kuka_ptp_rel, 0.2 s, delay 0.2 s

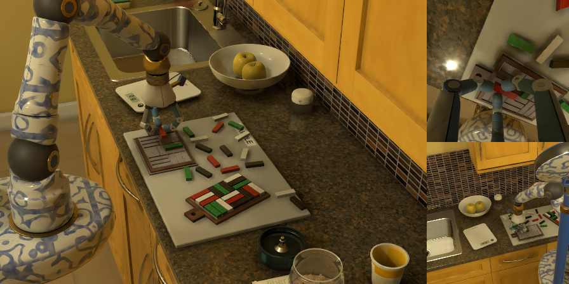R joints -50 20 -21 113 9 50 113, 406 215 41, -1 0 -100, 0 -100 0, 15, tips 0 -16 132, 14 7 133, -14 7 133. Torso joints 525. Base. Camera 12 -1372 1056, 27 79 -54, 94 -33 -1

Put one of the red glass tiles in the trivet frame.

PTP_REL {A1 0.02, A2 0.14, A3 0.15, A4 0.82, A5 0.00, A6 -1.44, A7 -0.47}
GRIP(0.0)
